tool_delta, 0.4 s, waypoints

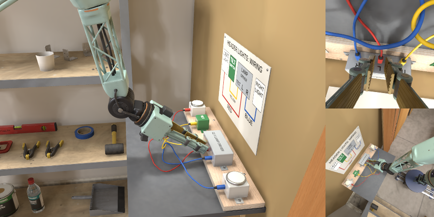R 137 626 921, 81 58 10, -12 0 99, 24. Camera 689, 0 46 89, 100 0 0

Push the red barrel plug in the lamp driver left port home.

R500501497500500500508
